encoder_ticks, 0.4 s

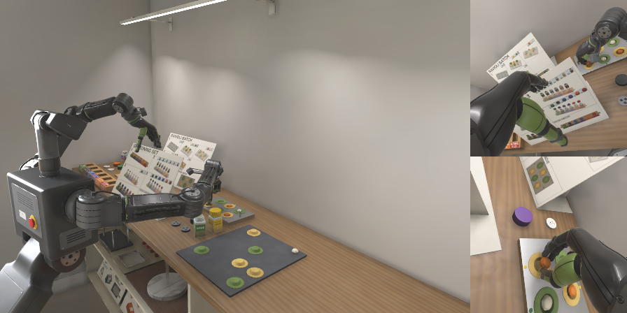R joints 86 32 -74 62 88 -63 -12, 654 -165 47, 0 1 -100, 76 65 1, 18, tips 15 30 124, 23 64 125, 6 63 125, -10 40 63, -21 39 57. L joints 134 14 -86 89 97 -96 75, 426 -13 318, 0 0 -100, -100 0 0, 96, tips 15 12 123, 21 -106 124, 4 -106 125, -13 -107 122, -28 -104 102. Torso joints 334. Base. Camera -457 -1135 645, 78 58 -25, 60 -80 3
3021,2409,1204,2759,3048,1328,1910,18,15,30,124,23,64,125,6,63,125,-10,40,63,-21,39,57,3573,2213,1074,3057,3147,953,2900,96,15,12,123,21,-106,124,4,-106,125,-13,-107,122,-28,-104,102,334,0,0,2048

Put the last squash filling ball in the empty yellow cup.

3010,2410,1203,2761,3044,1335,1902,3,15,33,123,23,62,125,6,62,125,-10,40,62,-21,39,58,3572,2213,1074,3057,3147,953,2900,96,15,12,123,21,-106,124,4,-106,125,-13,-107,122,-28,-104,102,333,0,0,2048
